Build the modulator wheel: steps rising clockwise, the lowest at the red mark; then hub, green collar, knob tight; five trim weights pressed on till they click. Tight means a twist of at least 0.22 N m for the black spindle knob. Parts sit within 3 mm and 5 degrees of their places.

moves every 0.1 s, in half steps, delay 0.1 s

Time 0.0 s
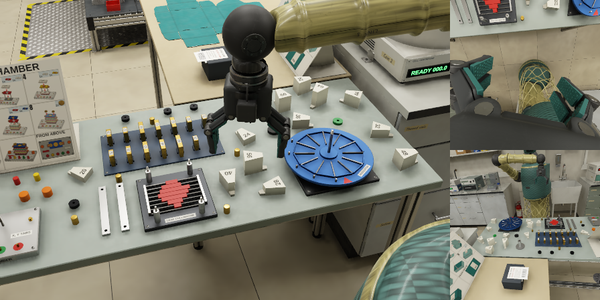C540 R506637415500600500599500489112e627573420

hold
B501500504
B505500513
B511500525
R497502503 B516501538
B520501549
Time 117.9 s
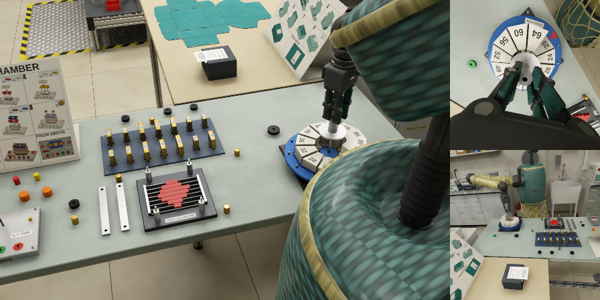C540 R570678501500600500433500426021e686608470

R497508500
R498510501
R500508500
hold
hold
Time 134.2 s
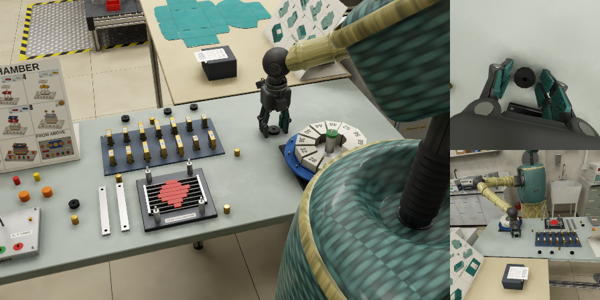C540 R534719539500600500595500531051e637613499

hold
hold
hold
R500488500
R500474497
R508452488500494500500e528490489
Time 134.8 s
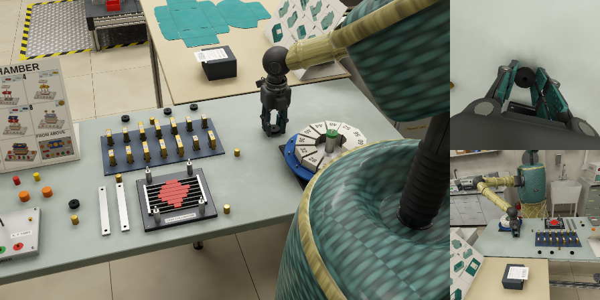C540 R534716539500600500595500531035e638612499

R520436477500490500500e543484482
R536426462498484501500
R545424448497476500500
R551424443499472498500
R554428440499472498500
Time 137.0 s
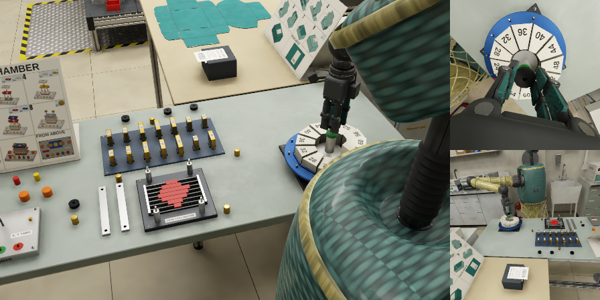C540 R570685501500600500559500581035e686615472

R499506498501500502500
R497512497
R500514497
R499512498
R499508498
R499504498
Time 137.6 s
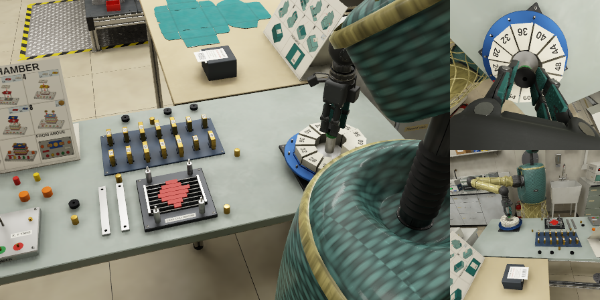C540 R570688501500600500559500581035e686616472

hold
hold
R497502500500512500500
R497502500499532498500
R497502500500562500500
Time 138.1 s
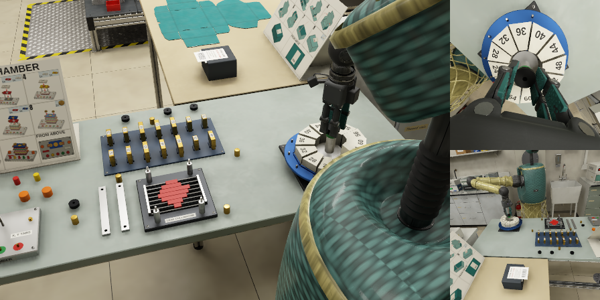C540 R570688501500600500564500577034e686616472

R497500500500588500500e498502501
R497500500500600500500
R497500500500602500500
R497500500500602500500
R497500500500602500500
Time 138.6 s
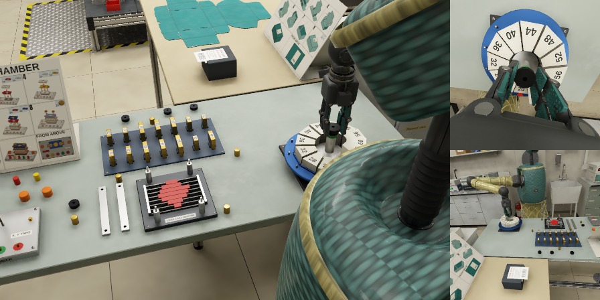C540 R570688501500600500600500502034e686615472

R496500498500602500500e498502501
R496500498500604500500
R496500498500604500500
R496500498499602498500
R496500498499602498500
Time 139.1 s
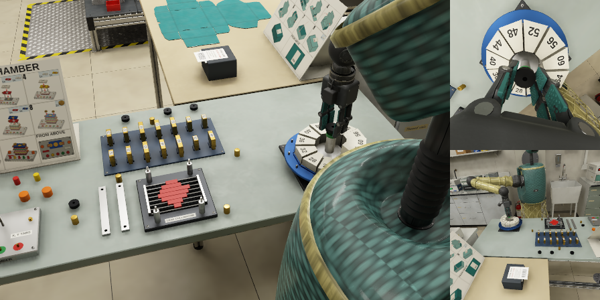C540 R570688501500600500558500419034e686615472

R494500500500604500500
R496500501500604500500
R496500501500602500500e498500501
R496500501500602500500
R496500501500604500500
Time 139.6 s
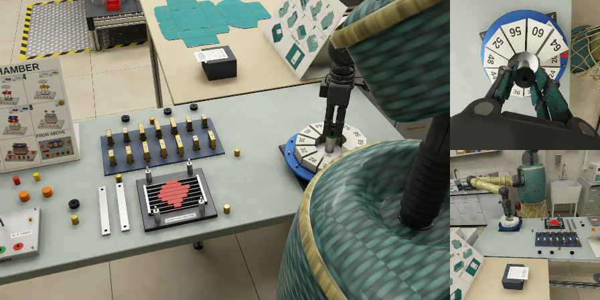C540 R570689501500600500465500406034e686614472

R496500501500604500500
R496500501502602499500
R496500501502602499500e497500503
R496500501502602499500
R496500501502602499500
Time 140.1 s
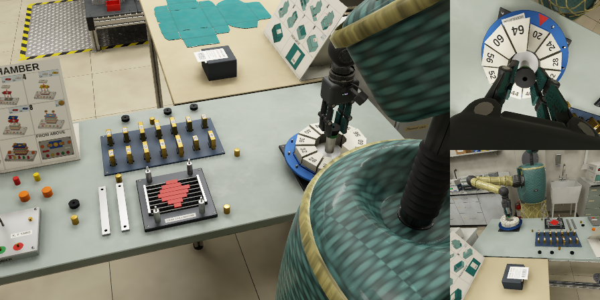C540 R570689501500600500403500476034e686613472

R497500500502604499500
R497500500502602499500
R497500500502602499500
R497498500500604500500
R497498500500604500500e496498501
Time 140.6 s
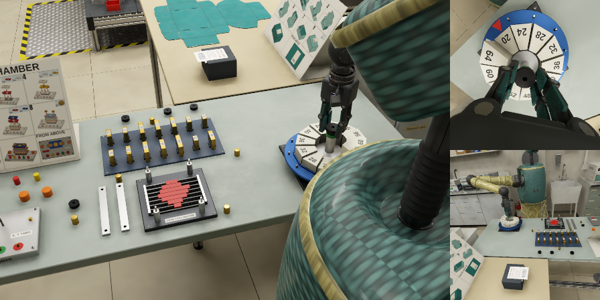C540 R570689501500600500433500574034e685611472

R497498500500600497500
R497498500500572500500
R497498500500530500500
hold
hold
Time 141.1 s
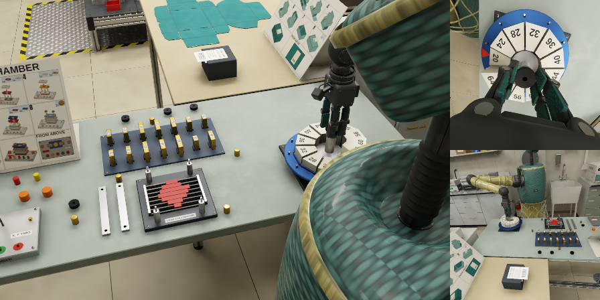C540 R570689501500600500478500598034e685611472

R497498500500500500516
hold
hold
hold
R499500498500488500500
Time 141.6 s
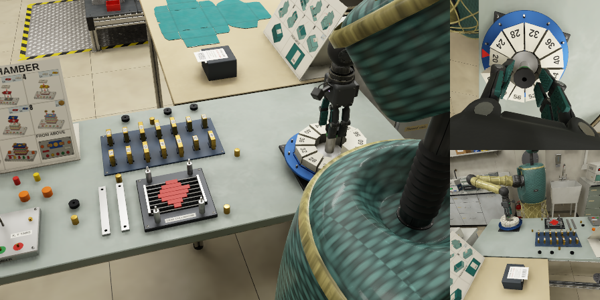C540 R570688501500600500478500598050e685610472

R499500498500450500500
R499500498500414500500
R500500500500400500500e501510502
R500500500500398500500
R500500500500398500500
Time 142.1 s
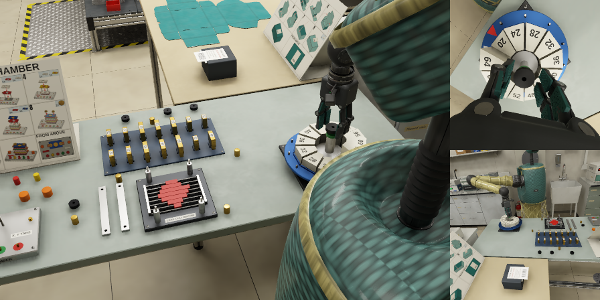C540 R570689501500600500424500564050e685611472

R499498498500400500500
R499498498500400500500
R499498498498398501500
R499500498498400501500
R500500500500400500500e501510502
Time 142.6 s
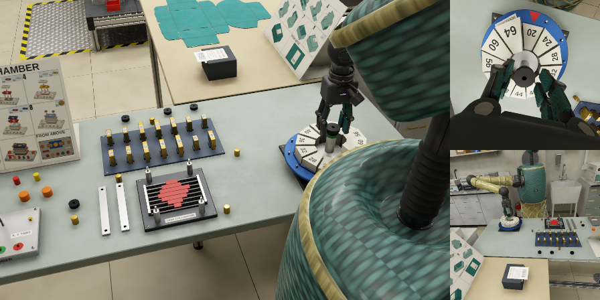C540 R570688501500600500404500474050e685612472

R499500498500398500500
R499500498500398500500
R499498498500398500500
R499498498498400501500
R500500500498400501500
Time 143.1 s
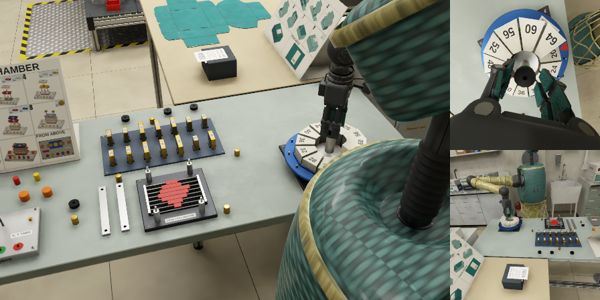C540 R570689501500600500467500405050e685613472

R500500500500400500500
R499500498500400500500e501510502
R499498498500398500500
R500500500500398500500
R500498500498400501500
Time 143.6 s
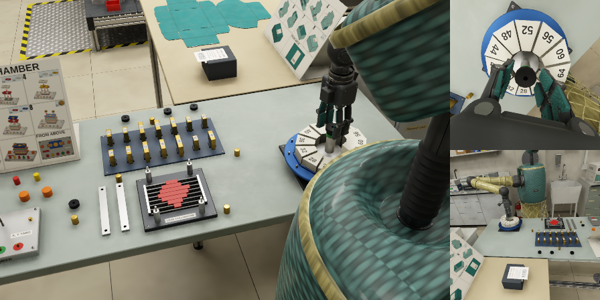C540 R570689501500600500560500420050e686615472

R499500498498400501500
R499500498500400500500
R499500498500400500500
R499498498500400500500
R499498498500400500500
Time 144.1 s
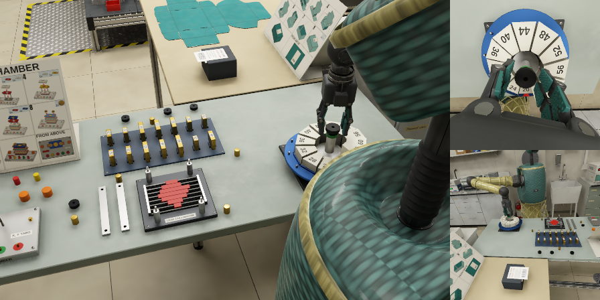C540 R570689501500600500599500513050e686615472

R500500500498398501500e503510500
R500500500498402501500
R500500500500424500500
R499498498500450500500
R497498497500474500500
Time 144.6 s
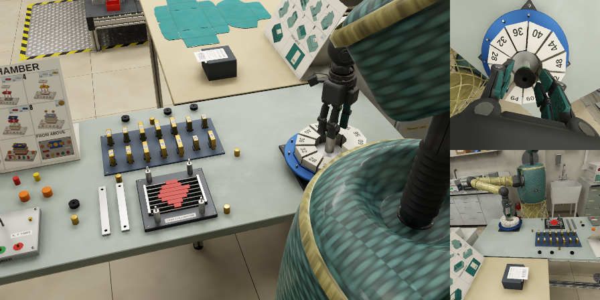C540 R570689501500600500561500579050e686616472

R499498498
hold
R500500500500500500475
hold
hold
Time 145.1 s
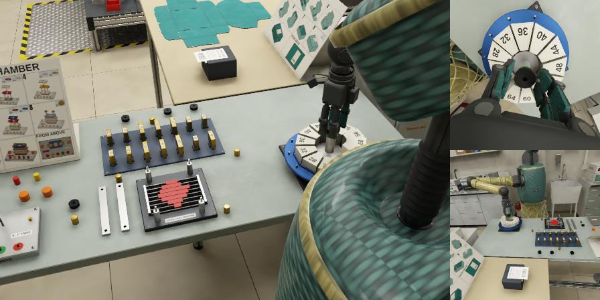C540 R570689501500600500558500581041e686616472

hold
hold
hold
R497498500500542500500
R497498500502586499500
R499498498502600499500
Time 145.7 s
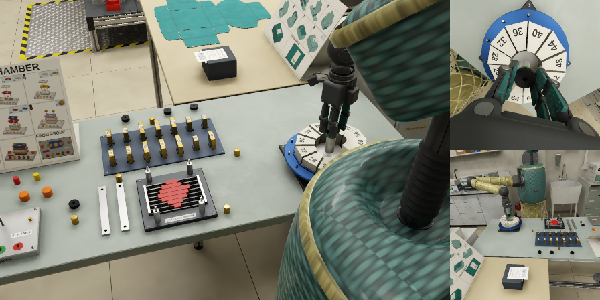C540 R570689501500600500575500567035e686616472

R499498498502600499500
R499498498502598499500e498502501
R496498498502598499500
R496498498502600499500
R496498498500598500500
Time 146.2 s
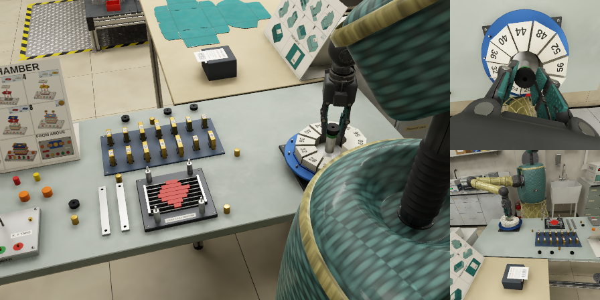C540 R570689501500600500597500477035e686616472

R496498498499598498500
R496498498499600498500
R496498498500600500500
R496498498500600500500e500500500
R496498498500598500500
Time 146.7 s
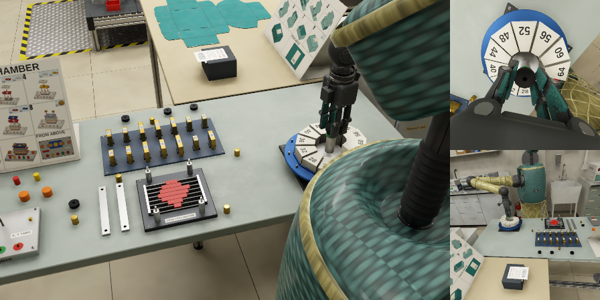C540 R570689501500600500529500404035e686614472

R494498500500598500500
R494498500500600500500
R494498500500598500500
R496498501500598500500e498500501
R496498501500600500500
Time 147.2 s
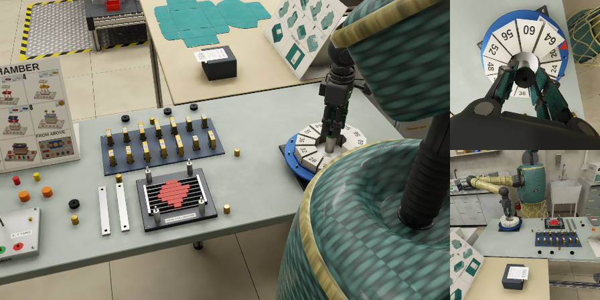C540 R570689501500600500447500415034e686613472

R496498501500600500500
R496498501502600499500
R496496501502598499500
R496496501502598499500
R496496501502598499500e498498501
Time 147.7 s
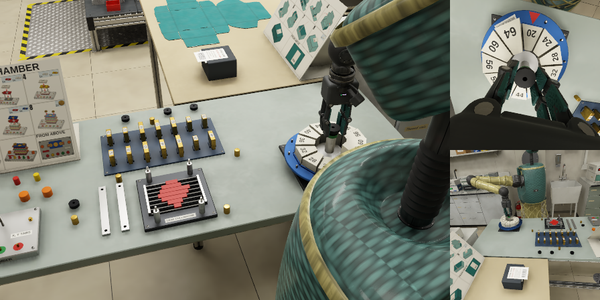C540 R570689501500600499400500494034e685612472

R496496501502600499500
R496496501502600499500
R496496501500598497500
R496496501500600497500
R497496500500600497500
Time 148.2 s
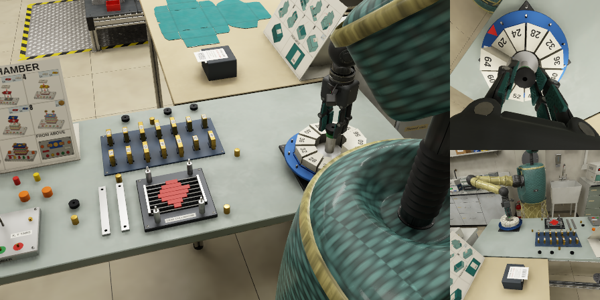C540 R570689501499600500437500577034e686612472

R497496500500580497500e497498503
R497496500499540498500
hold
R497496500500500500500
hold
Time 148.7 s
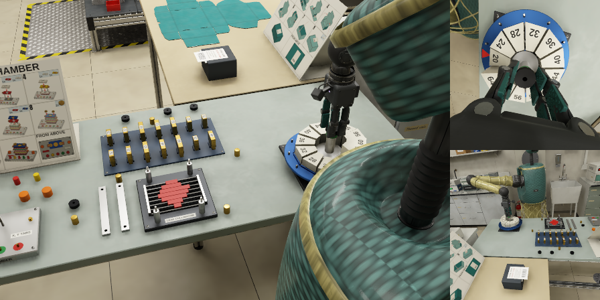C540 R570689501500600500479500598034e685611472

hold
R497496500500500500516
hold
hold
hold
R500500500500480500500
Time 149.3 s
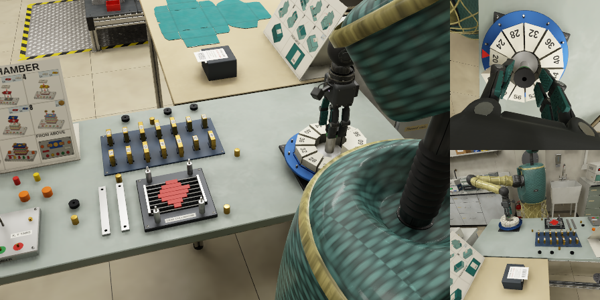C540 R570688501500600500479500598051e685611472

R500500500500440500500
R499500498500410500500
R499500498500400500500
R499498498500400500500
R499498498500398500500
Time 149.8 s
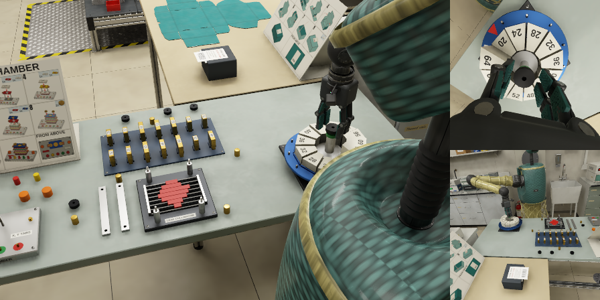C540 R570689501500600500422500562051e685611472

R499500498500398500500e501510502
R500500500498398501500
R500498500498398501500
R499498498500400500500
R499500498500398500500
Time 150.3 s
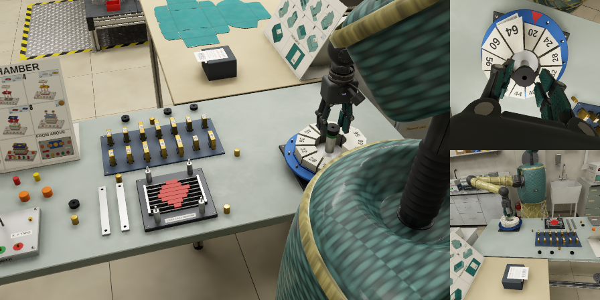C540 R570688501500600500405500470051e685613472

R499500498500400500500
R500498500500400500500
R500498500500398500500
R499500498498400501500e501512502
R499500498498400501500
